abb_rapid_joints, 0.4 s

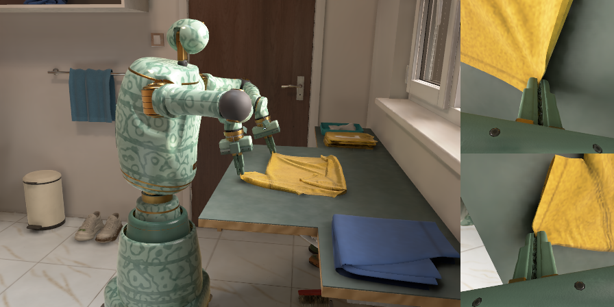R joints 108 34 -109 141 99 -96 48, 357 -118 838, 18 0 -98, 98 1 18, 2. L joints 94 61 -97 134 85 -93 16, 449 231 831, 33 -1 -94, -94 0 -33, 2. Torso joints 224. Base. Camera 555 -1559 1289, -16 95 -26, 99 16 1
T_ROB_R: MoveAbsJ [107.8,33.6,-108.9,140.8,98.7,-96.3,48.4], vmax, fine, tool0;
T_ROB_R: g_MoveTo 2.3;
T_ROB_L: MoveAbsJ [94.4,60.6,-96.8,134.4,85.3,-93.0,16.0], vmax, fine, tool0;
T_ROB_L: g_MoveTo 2.4;
Set_torso [224.4];
Set_base [0.0,0.0,0.0];

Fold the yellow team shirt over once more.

T_ROB_R: MoveAbsJ [107.9,33.2,-108.9,140.7,99.7,-96.3,48.6], vmax, fine, tool0;
T_ROB_R: g_MoveTo 0.0;
T_ROB_L: MoveAbsJ [94.3,61.3,-96.8,134.9,85.3,-93.1,15.1], vmax, fine, tool0;
T_ROB_L: g_MoveTo 0.0;
Set_base [-0.1,0.0,0.0];
